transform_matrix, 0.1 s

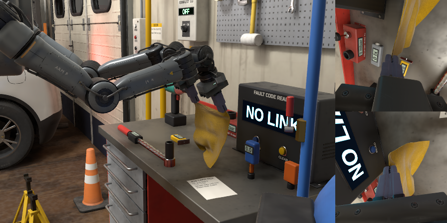R 738 -136 217, 44 7 -89, -88 -16 -45, 1. L 706 47 217, 44 7 -89, -88 -15 -45, 2. Base. Camera 180 -1297 493, 29 93 -22, 96 -29 0
right matrix: 0.172 -0.880 0.442 0.738 -0.985 -0.155 0.075 -0.136 0.003 -0.449 -0.894 0.217; gripper: 0.001
left matrix: 0.165 -0.882 0.442 0.706 -0.986 -0.147 0.075 0.047 -0.001 -0.448 -0.894 0.217; gripper: 0.002
base: 0.000 0.000 0.000

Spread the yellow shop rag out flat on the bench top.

right matrix: 0.172 -0.805 0.567 0.777 -0.985 -0.141 0.099 -0.129 0.000 -0.576 -0.818 0.244; gripper: 0.000
left matrix: 0.165 -0.807 0.567 0.746 -0.986 -0.132 0.099 0.054 -0.005 -0.576 -0.818 0.243; gripper: 0.000
